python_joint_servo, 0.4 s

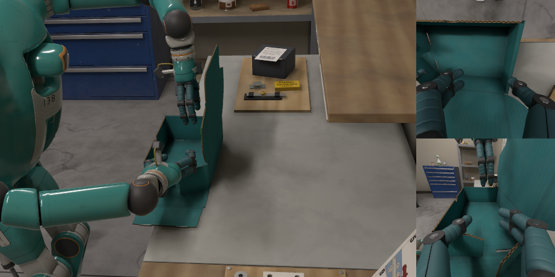R joints 35 51 -30 84 137 -58 -7, 484 -137 878, 13 97 -18, 99 -12 10, 46, tips 0 -33 146, 12 30 146, -12 31 147. L joints 94 41 -74 93 84 -80 -22, 504 35 918, 11 -10 -99, 6 99 -9, 77, tips 0 48 146, 12 -47 147, -12 -46 147. Torso joints 465. Base. Camera 742 -1320 1602, -13 86 -49, 99 12 -6
right.servo_j([0.614, 0.888, -0.526, 1.473, 2.383, -1.004, -0.120])
right.gripper.move(0.046)
right.move_thumb(0.000, -0.033, 0.146)
right.move_index(0.012, 0.030, 0.146)
right.move_middle(-0.012, 0.031, 0.147)
left.servo_j([1.637, 0.722, -1.291, 1.625, 1.464, -1.390, -0.376])
left.gripper.move(0.077)
left.move_thumb(0.000, 0.048, 0.146)
left.move_index(0.012, -0.047, 0.147)
left.move_middle(-0.012, -0.046, 0.147)
torso.move(0.465)
base.move(0.000, 0.000, 0.000)

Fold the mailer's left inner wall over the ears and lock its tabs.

right.servo_j([0.607, 0.893, -0.516, 1.488, 2.390, -1.005, -0.111])
right.gripper.move(0.066)
right.move_thumb(0.000, -0.045, 0.146)
right.move_index(0.012, 0.036, 0.146)
right.move_middle(-0.012, 0.040, 0.147)
left.servo_j([1.622, 0.499, -1.385, 1.353, 1.488, -1.408, -0.423])
left.gripper.move(0.080)
left.move_thumb(0.000, 0.049, 0.146)
left.move_index(0.012, -0.048, 0.147)
left.move_middle(-0.012, -0.048, 0.146)
torso.move(0.464)
